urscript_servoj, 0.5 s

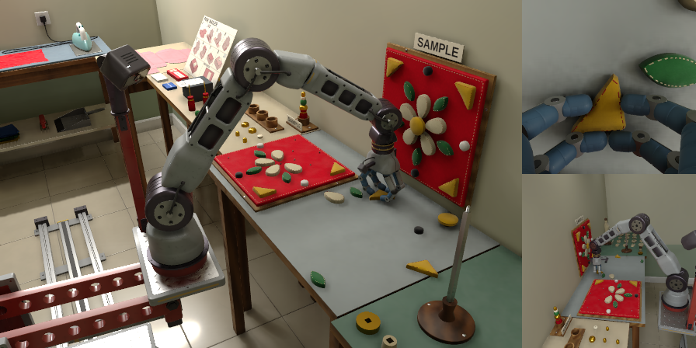R joints 11 31 93 0 54 -118, 908 -112 2, 5 0 -100, -29 96 -2, 24, tips 19 -22 131, 18 18 131, -18 7 127, -18 -10 128. Torso joints 199. Base. Camera 206 -1093 756, 28 82 -50, 93 -35 -5
servoj([0.1915, 0.5331, 1.6157, 0.0081, 0.9424, -2.0663])
rq_move(206)
set_thumb([0.019, -0.022, 0.131])
set_index([0.018, 0.018, 0.131])
set_middle([-0.018, 0.007, 0.127])
set_ring([-0.018, -0.010, 0.128])
set_torso([0.199])
set_base([0.000, 0.000, 0.0000])

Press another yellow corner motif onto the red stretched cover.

servoj([0.1939, 0.5174, 1.5866, 0.0101, 0.9962, -1.9837])
rq_move(195)
set_thumb([0.019, -0.025, 0.130])
set_index([0.018, 0.023, 0.131])
set_middle([-0.018, 0.015, 0.128])
set_ring([-0.018, -0.017, 0.129])
